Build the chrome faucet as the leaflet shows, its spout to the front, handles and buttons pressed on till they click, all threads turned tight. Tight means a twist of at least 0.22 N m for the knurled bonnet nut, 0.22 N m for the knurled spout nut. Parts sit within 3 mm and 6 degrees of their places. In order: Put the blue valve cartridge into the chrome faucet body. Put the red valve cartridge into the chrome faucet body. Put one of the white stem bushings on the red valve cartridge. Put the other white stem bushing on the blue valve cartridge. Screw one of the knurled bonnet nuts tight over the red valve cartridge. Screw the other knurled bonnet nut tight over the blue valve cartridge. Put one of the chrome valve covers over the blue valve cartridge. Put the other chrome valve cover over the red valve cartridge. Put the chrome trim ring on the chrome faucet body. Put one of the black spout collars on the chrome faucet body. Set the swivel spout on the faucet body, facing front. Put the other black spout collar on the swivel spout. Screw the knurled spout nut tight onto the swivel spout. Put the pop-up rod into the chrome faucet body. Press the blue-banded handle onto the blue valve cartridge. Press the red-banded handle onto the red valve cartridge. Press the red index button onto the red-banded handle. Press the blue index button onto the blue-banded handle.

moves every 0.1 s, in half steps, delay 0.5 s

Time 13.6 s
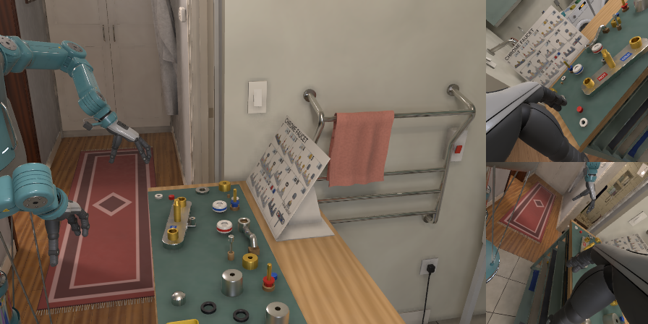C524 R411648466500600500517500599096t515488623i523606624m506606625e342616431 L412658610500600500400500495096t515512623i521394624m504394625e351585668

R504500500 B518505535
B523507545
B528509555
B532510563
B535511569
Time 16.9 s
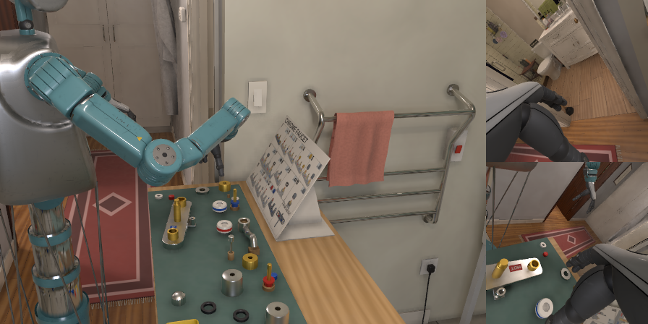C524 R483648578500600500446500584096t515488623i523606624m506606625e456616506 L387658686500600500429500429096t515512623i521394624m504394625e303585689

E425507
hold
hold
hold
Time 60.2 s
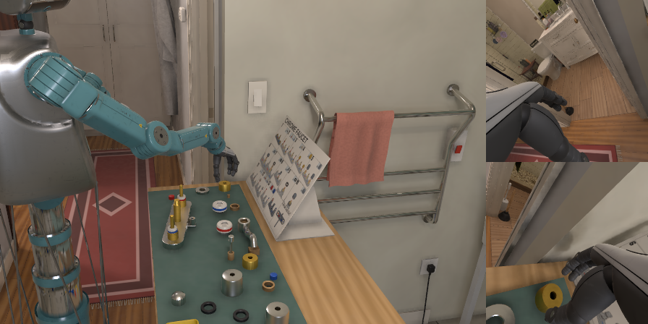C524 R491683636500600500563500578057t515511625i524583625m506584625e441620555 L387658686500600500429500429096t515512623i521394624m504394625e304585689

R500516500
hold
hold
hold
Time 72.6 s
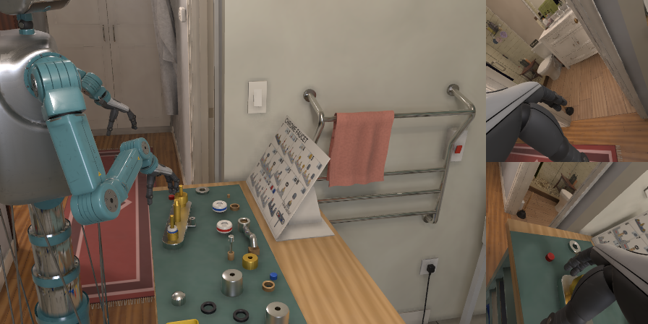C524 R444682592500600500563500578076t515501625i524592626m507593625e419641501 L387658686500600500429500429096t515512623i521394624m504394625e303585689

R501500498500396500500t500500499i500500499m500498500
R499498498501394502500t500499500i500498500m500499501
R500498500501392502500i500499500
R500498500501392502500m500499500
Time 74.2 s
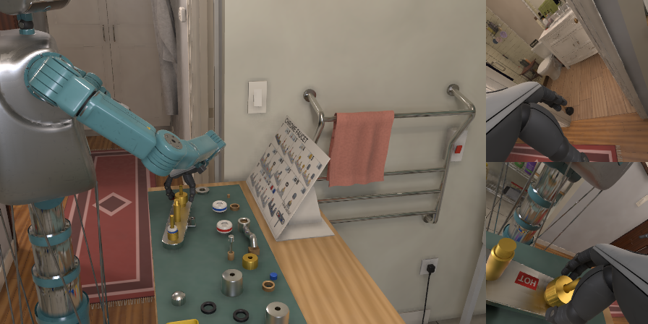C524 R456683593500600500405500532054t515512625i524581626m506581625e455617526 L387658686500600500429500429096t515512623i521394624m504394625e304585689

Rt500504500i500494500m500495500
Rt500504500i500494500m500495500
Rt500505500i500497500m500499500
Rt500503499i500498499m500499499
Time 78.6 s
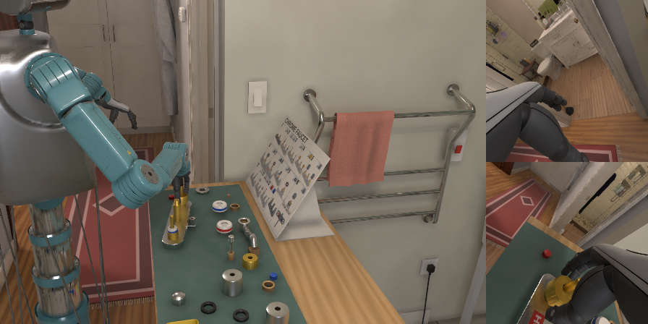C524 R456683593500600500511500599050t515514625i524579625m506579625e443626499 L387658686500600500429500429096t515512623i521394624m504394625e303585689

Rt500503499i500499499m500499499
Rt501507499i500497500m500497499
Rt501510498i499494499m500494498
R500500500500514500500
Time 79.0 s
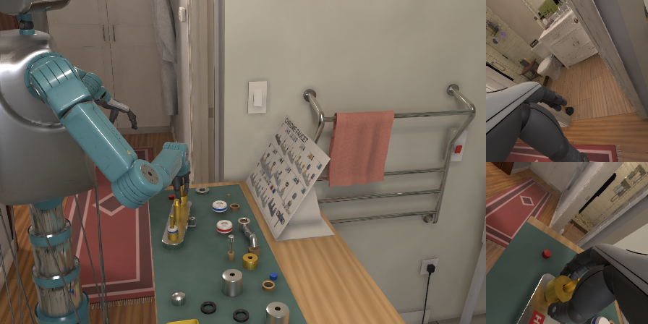C524 R456683594500600500511500599039t515519625i524573626m506573626e443626499 L387658686500600500429500429096t515512623i521394624m504394625e303585689

R500502500500540500500t501510498i499493499m500493499
R500500500500546500500i499494499
R502500499500528500500
Rt506511498m499493498
hold
Rt507511498m499494498
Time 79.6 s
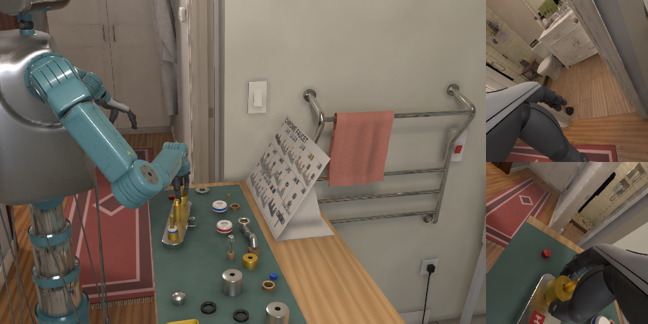C524 R456683594500600500518500598037t514520624i524573625m507573625e440629499 L387658686500600500429500429096t515512623i521394624m504394625e303585689

Rt507514498i499493499m499493498
Rt508524494i498488497m499488496
R500500500500508500500t509532490i498483496m499484494
R498500501500538500500t509532490
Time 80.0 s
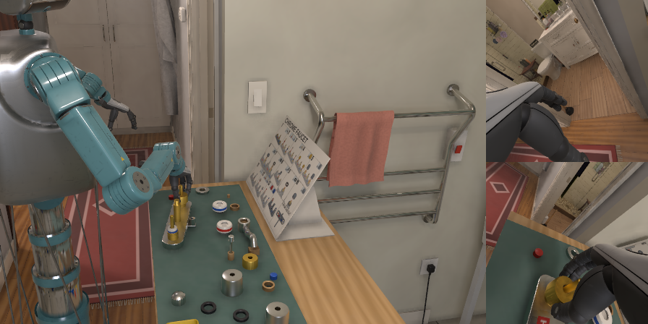C524 R456683594500600500535500594037t512520624i524572625m507573625e438631499 L387658686500600500429500429096t515512623i521394624m504394625e303585689

R498500501500572500500t509533489i497483495m500483494
R498500501500590500500m500484495
R498500501500590500500t513533490
R499500498499560498500t516532490i496484496
R499500498498526499500t520532490i496484496m499483494
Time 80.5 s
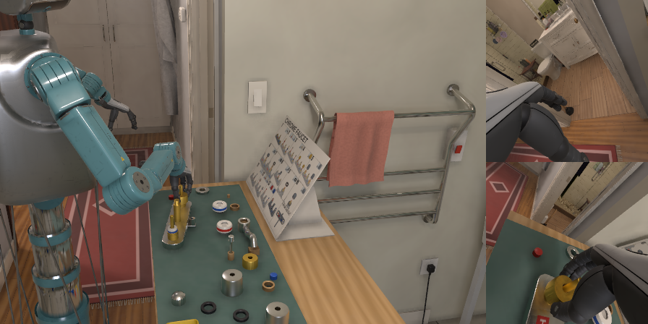C524 R457683593500600500539500592035t512521624i525572625m506572625e435633500 L387658686500600500429500429096t515512623i521394624m504394625e303585689

hold
Rt520533489
R501500496500504500500
Rt510517497i498492498m499491497
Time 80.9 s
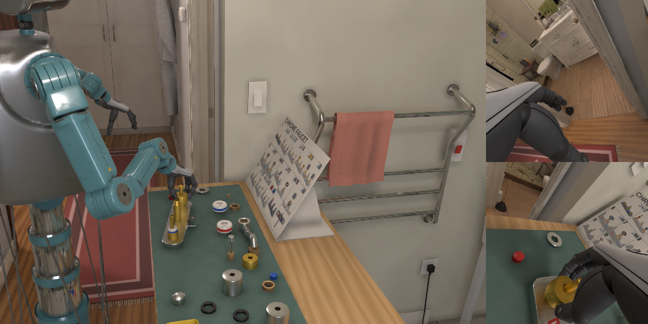C524 R456683594500600501582500557034t506522623i525570625m507572625e420642508 L387658686500600500429500429096t515512623i521394624m504394625e303585689

R501498498t499500500i500499500m500499500
Rt499499500i500501500m500501500
Rt499499500i499501500m500501500
Rt500499500i499502500m500502500
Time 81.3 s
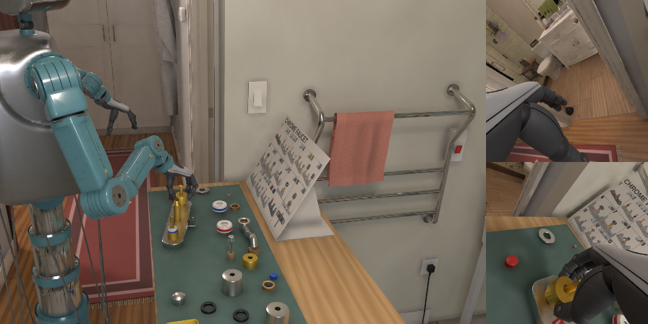C524 R456683594500600500584500554034t508522624i525570625m507573626e420642509 L387658686500600500429500429096t515512623i521394624m504394625e303585689

Rt500498500i500502500m500502500
R501486498t503492500i499508500m500507500
R501462498t505490500i499511499m500509499
R515444479500498500500t506492500i499508499m500506499
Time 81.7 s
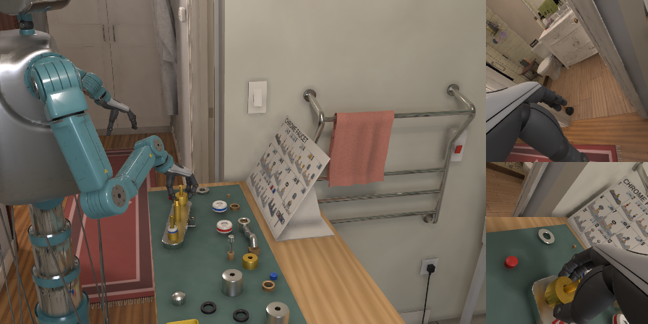C524 R456683594500600500585500553038t507520624i526572625m507574626e420642509 L387658686500600500429500429096t515512623i521394624m504394625e304585689

R536442454500494500500t505496500i499503500
R552448431498492501500t503499500e545466435
R560458420498490501500e546458422
R563474416500490500500e536452414
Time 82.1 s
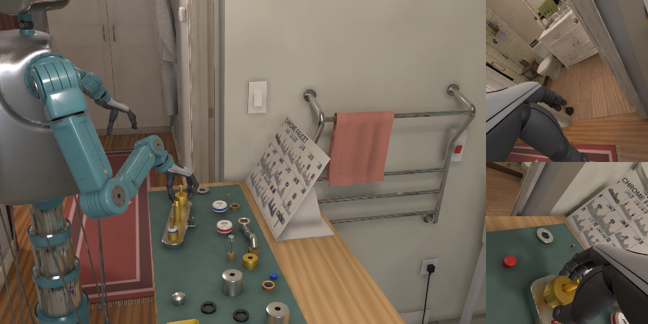C524 R456681593500600500585500552048t509515624i525578626m507579626e420642509 L387658686500600500429500429096t515512623i521394624m504394625e303585689

R564492413500490500500
R566502411500490500500
R568508410500488500500
R568508410500488500500
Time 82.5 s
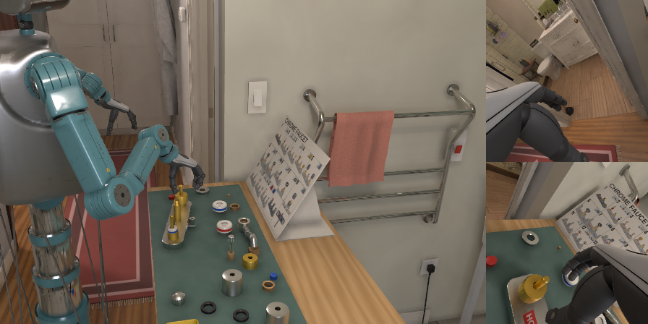C524 R464669583500600500583500556059t514510624i524584625m507584625e428636497 L387658686500600500429500429096t515512623i521394624m504394625e303585689

R568508410500490500500
R566508411500490500500
R566510413500490500500
R566510413500490500500
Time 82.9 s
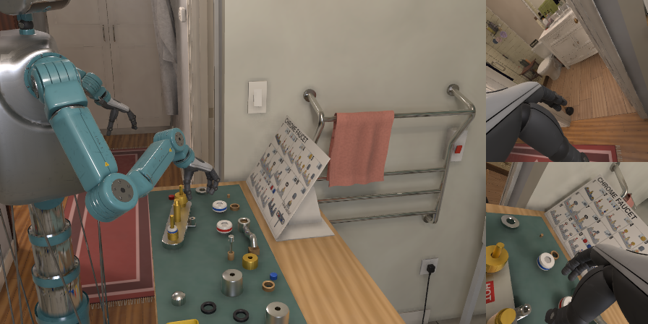C524 R478668565500600500579500562058t515510624i524583625m507584625e433624479 L387658686500600500429500429096t515512623i521394624m504394625e303585689

R568508410500490500500
R566514413500490500500
R563526418500490500500
R552538431500492500500
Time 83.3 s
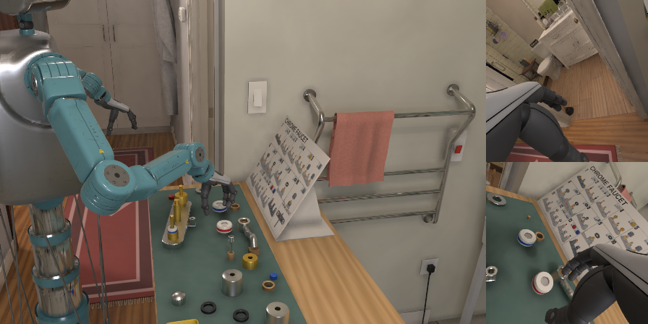C524 R492669546500600500573500568058t515510624i524583625m507584625e436610468 L387658686500600500429500429096t515512623i521394624m504394625e303585689

R536540449500494500500
R519532470
R507516488
hold
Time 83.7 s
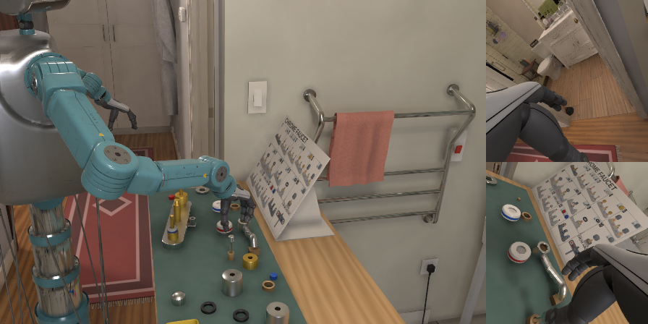C524 R506672528500600500568500573058t515510624i524583625m507584625e439601465 L387658686500600500429500429096t515512623i521394624m504394625e303585689

hold
R501520502500498500500
R500540500
R498550501
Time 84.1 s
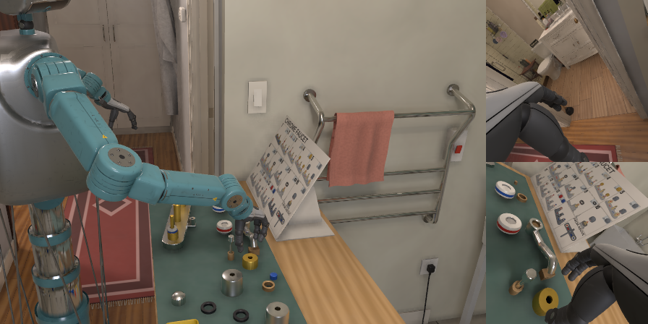C524 R513679518500600501565500576058t515510624i524583625m507584625e440605467 L387658686500600500429500429096t515512623i521394624m504394625e303585689

R500546500
R500538500
R500526500
R500514500
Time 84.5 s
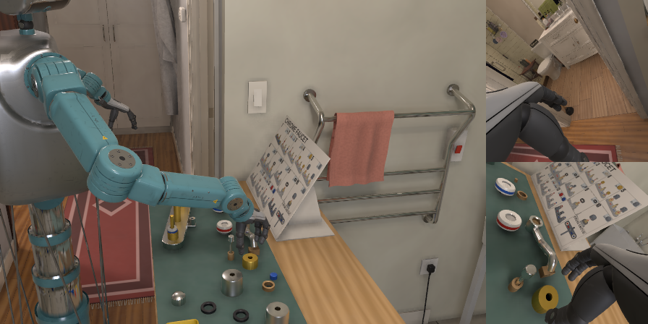C524 R513682518500600500565500576058t515510624i524583625m507584625e439608469 L387658686500600500429500429096t515512623i521394624m504394625e303585689

hold
R500500500
hold
hold
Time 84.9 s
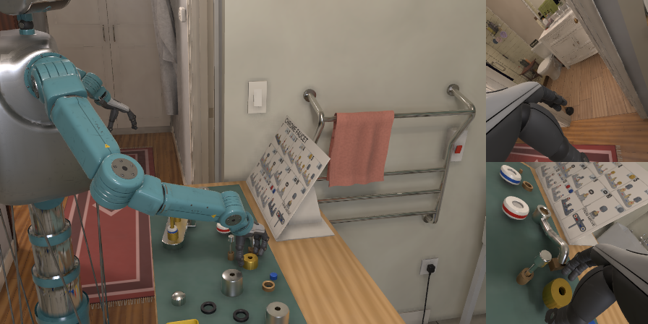C524 R512691518500600500565500576058t515510624i524583625m507584625e439613473 L387658686500600500429500429096t515512623i521394624m504394625e303585689

Rt501506500i500495500m500495500
hold
Ri500495500m500495500
Rt500504500i500495500m500495500
Rt500504500i500495500m500495500
Ri500495500m500495500
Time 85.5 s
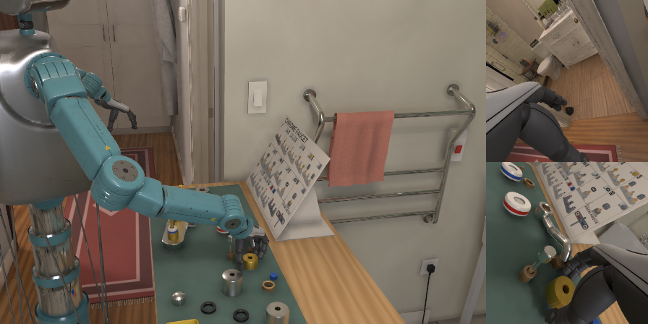C524 R512692518500600500565500576058t515510624i524583625m507583625e439614474 L387658686500600500429500429096t515512623i521394624m504394625e303585689

Rt500503500i500495500m500495500
Rt500504500i500495500m500495500
Rt500503500i500499500m500499500
Rt501510499i499497499m500497499
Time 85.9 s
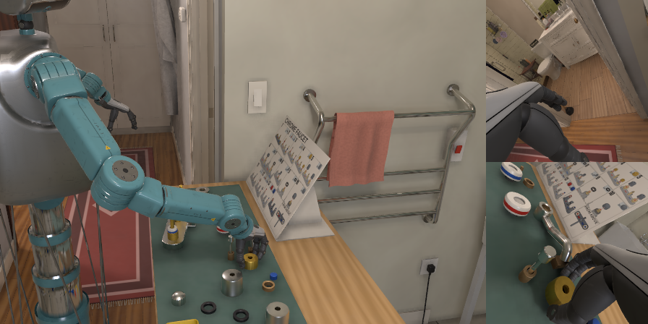C524 R512692518500600500565500576045t515516624i524576625m507577625e439614474 L387658686500600500429500429096t515512623i521394624m504394625e303585689

Rt501516497i499494498m499495498
Rm499494498
R500486500t501516497i499491499m500492498
R498458501
R491428504499494498500
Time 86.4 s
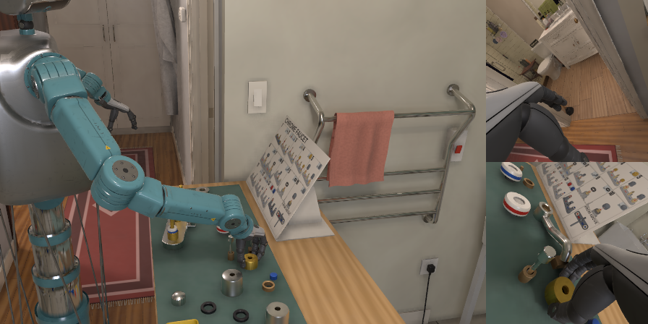C524 R512692518500600500565500576039t515518624i524573626m507573625e439614474 L387658686500600500429500429096t515512623i521394624m504394625e303585689

R478408512500482500500i499491498
R466412519500470500500
R457434524500464500500
R451460525501460502500
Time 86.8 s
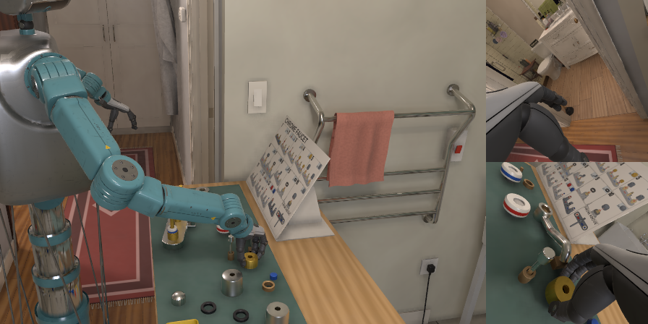C524 R512688518500600500565500576037t516520624i524572626m506572625e439611471 L387658686500600500429500429096t515512623i521394624m504394625e303585689

R451478525501460502500
R453488525500460500500
R453492525500460500500
R454494522501460502500
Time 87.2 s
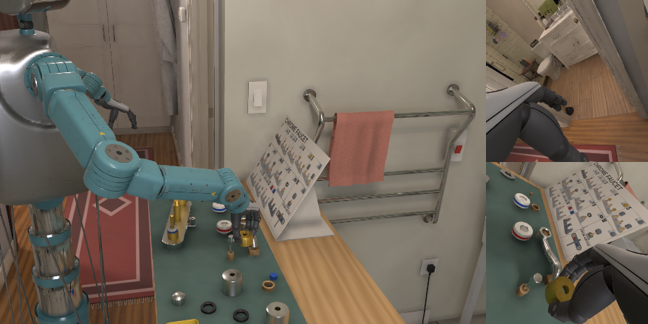C524 R506671522501600500550500587037t516520624i524572626m507572625e439599463 L387658686500600500429500429096t515512623i521394624m504394625e303585689

R455494524501462502500
R453492525501462502500
R453492525500460500500
R453492525500460500500
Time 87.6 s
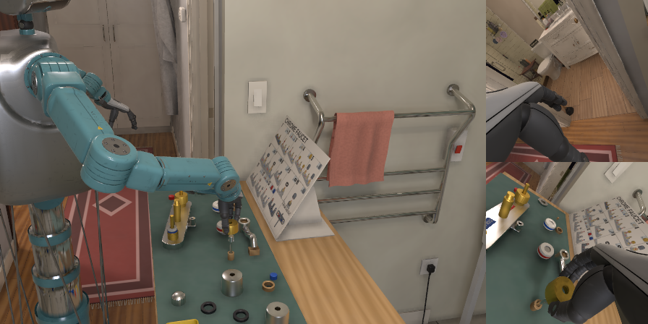C524 R496668527501600500523500597037t516520624i524572626m507572625e439597462 L387658686500600500429500429096t515512623i521394624m504394625e303585689

R453494525500460500500
R453494525500462500500
R453492525501462502500
R453492525501460502500
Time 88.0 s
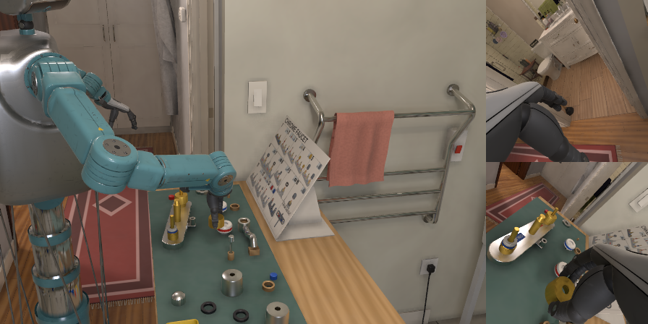C524 R486667532500600500495500600037t516520624i524572626m507572625e439599463 L387658686500600500429500429096t515512623i521394624m504394625e303585689

R453492525500460500500
R452492523500462500500
R452492523500462500500
R453492525500460500500
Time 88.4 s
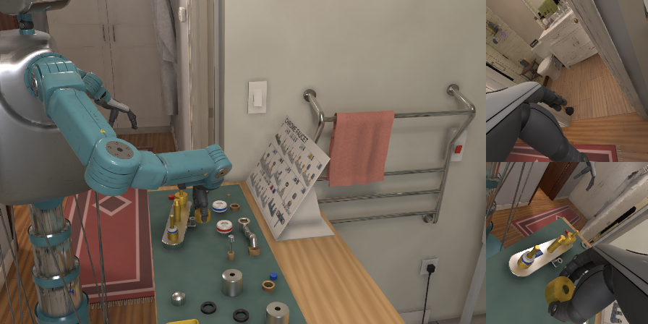C524 R476665537500600500467500594037t516520624i524572626m507572625e440601465 L387658686500600500429500429096t515512623i521394624m504394625e304585689

R455492524500460500500
R458494523501466502500
R465494517501474502500
R478496510498482501500
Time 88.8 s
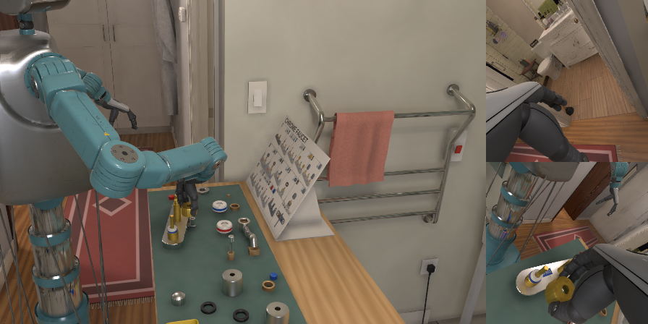C524 R466664542501600500442500581037t516520624i524572626m507572625e442604468 L387658686500600500429500429096t515512623i521394624m504394625e304585689

R491498504
hold
hold
R498516486
